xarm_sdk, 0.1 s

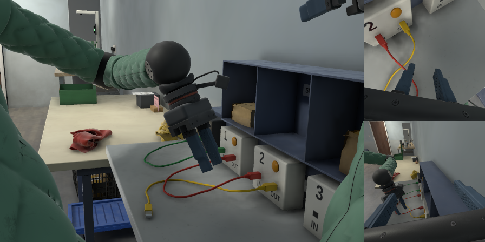R 603 -311 374, 34 93 -16, 93 -31 20, 110. L 543 -77 95, 26 -38 -89, -83 -55 -1, 37. Camera 174 -656 327, 46 86 -22, 89 -46 1
right.set_servo_cartesian([602.8, -311.5, 373.8, 129.8, -75.2, 121.0])
right.set_gripper_position(850)
left.set_servo_cartesian([543.3, -77.5, 94.5, -179.4, -27.3, -56.8])
left.set_gripper_position(283)

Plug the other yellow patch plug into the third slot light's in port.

right.set_servo_cartesian([602.8, -311.4, 373.8, 130.0, -75.2, 120.7])
left.set_servo_cartesian([527.3, -67.1, 93.2, -179.5, -27.0, -66.2])
